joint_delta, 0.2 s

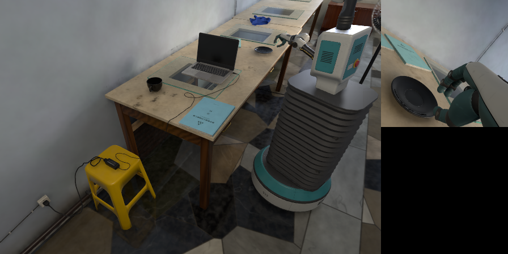R joints 20 33 100 21 -37 11, 629 -405 880, 62 -4 -79, 79 -1 62, 24, tips 15 27 125, 24 65 126, 6 67 126, -10 40 66, -21 39 59. Torso joints 251. Base. Camera -452 1278 1579, 62 -45 -65, -60 -80 -2

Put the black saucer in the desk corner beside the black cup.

R464504526521537500489t500505499i500497500m500497499r500500500l500500500 B500500500
